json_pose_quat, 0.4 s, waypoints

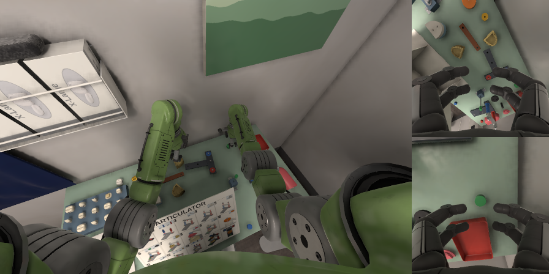R 589 -224 871, -1 0 -100, 100 8 -1, 43, tips 18 -29 131, 18 29 131, -18 29 131, -18 -29 131. L 441 72 1064, 0 0 -100, 93 -38 0, 37, tips 18 26 130, 18 -26 131, -18 -26 130, -18 26 130. Base. Head -7 56. Camera 105 -9 1658, 56 -7 -83, -12 -99 0
{"right": {"position": [0.589, -0.224, 0.871], "rotation": [0.004, -0.679, -0.734, 0.000], "gripper": 0.043, "thumb": [0.018, -0.029, 0.131], "index": [0.018, 0.029, 0.131], "middle": [-0.018, 0.029, 0.131], "ring": [-0.018, -0.029, 0.131]}, "left": {"position": [0.441, 0.072, 1.064], "rotation": [0.001, 0.830, 0.558, 0.001], "gripper": 0.037, "thumb": [0.018, 0.026, 0.130], "index": [0.018, -0.026, 0.131], "middle": [-0.018, -0.026, 0.130], "ring": [-0.018, 0.026, 0.130]}, "base": [0.000, 0.000, 0.000], "head": [-0.120, 0.972]}

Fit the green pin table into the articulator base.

{"right": {"position": [0.590, -0.237, 0.825], "rotation": [0.000, -0.655, -0.755, -0.001], "index": [0.018, 0.030, 0.130], "middle": [-0.018, 0.028, 0.131]}, "left": {"gripper": 0.036, "thumb": [0.018, 0.026, 0.129], "index": [0.018, -0.026, 0.130], "middle": [-0.018, -0.025, 0.130]}}
